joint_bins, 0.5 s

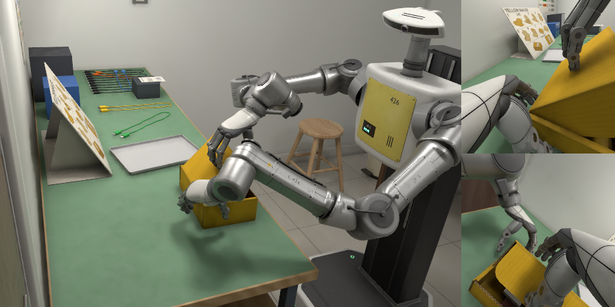R joints 74 31 -58 112 42 -96 75, 656 27 955, 8 1 -100, 98 16 8, 69, tips 12 8 134, 25 93 136, 7 94 135, -11 94 131. L joints 58 28 -24 73 81 -82 0, 741 91 857, -34 -33 -88, -69 72 0, 85, tips 10 -1 134, 25 -101 135, 7 -102 135, -11 -102 131. Torso joints 590. Base. Camera 1099 1002 1510, -37 -82 -44, -92 38 7

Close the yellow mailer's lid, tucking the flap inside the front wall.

118 126 120 120 114 141 125 142 128 128 128 128 128 128 128 128 128 128 128 128 128 128 128 128 128 128 128 209 128 128 128 128 128 128 128 128 128 128 128 128 128 128 128 128
